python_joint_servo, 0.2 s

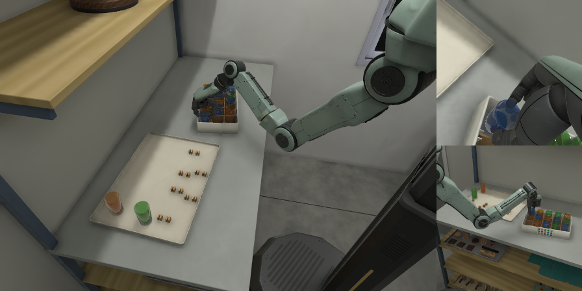R joints 7 28 90 23 -87 -34, 714 17 81, 1 1 -100, 84 54 1, 26, tips 20 24 148, 20 84 150, 8 54 75, -13 51 67. Torso joints 632. Base. Camera -2 673 817, 50 -52 -69, -72 -70 1
arm.servo_j([0.124, 0.485, 1.566, 0.403, -1.523, -0.601])
arm.gripper.move(0.026)
arm.move_thumb(0.020, 0.024, 0.148)
arm.move_index(0.020, 0.084, 0.150)
arm.move_middle(0.008, 0.054, 0.075)
arm.move_ring(-0.013, 0.051, 0.067)
torso.move(0.632)
base.move(0.000, 0.000, 0.000)

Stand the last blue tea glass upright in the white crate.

arm.servo_j([0.124, 0.487, 1.564, 0.401, -1.524, -0.600])
arm.gripper.move(0.010)
arm.move_thumb(0.019, 0.030, 0.148)
arm.move_index(0.020, 0.078, 0.149)
arm.move_middle(0.008, 0.053, 0.076)
arm.move_ring(-0.014, 0.052, 0.067)
